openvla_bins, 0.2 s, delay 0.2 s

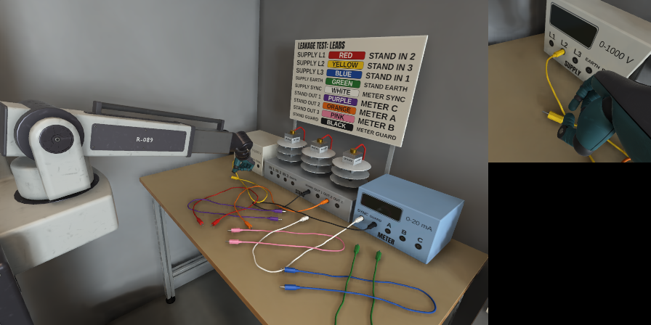R -32 44 1242, -36 80 49, 53 -26 81, 0, tips 18 37 103, 19 58 103, 6 36 86, -9 31 77, -18 32 69. Base. Camera 557, 1 -92 -38

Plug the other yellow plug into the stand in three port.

127 135 131 128 128 128 0 128 128 128 128 128 128 128 128 128 128 128 128 128 128 128 128 128 128
